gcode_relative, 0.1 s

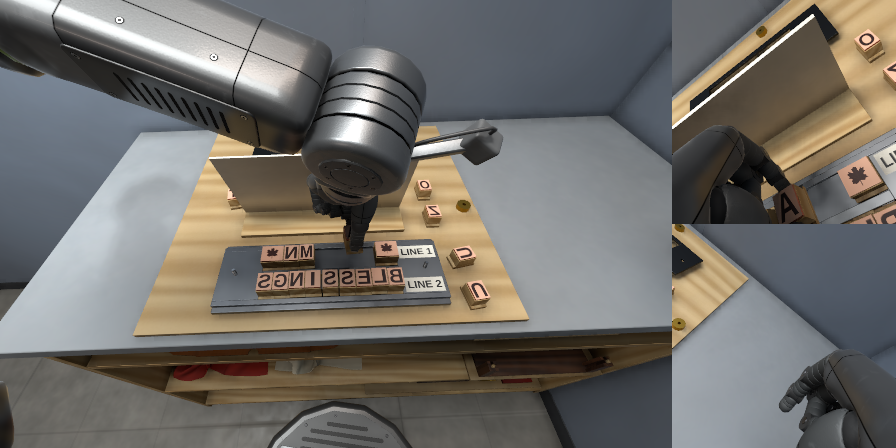R 388 -402 1107, 1 0 -100, 99 17 0, 25, tips 15 19 124, 15 75 125, 7 43 74, -10 40 66, -22 39 59. L 384 18 963, -16 -2 -99, -96 -25 16, 14, tips 15 -27 124, 16 -67 125, 6 -45 63, -11 -43 56, -22 -42 51. Base. Head 7 42. Camera 147 8 1272, 63 9 -77, 12 -99 -2

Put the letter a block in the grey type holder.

T1 G91 G1 X0.0 Y0.0 Z0.0 A0.0 B0.0 C0.0 S25.3
T2 G91 G1 X3.3 Y-5.7 Z-7.8 A-0.4 B0.3 C-1.2 S0.2
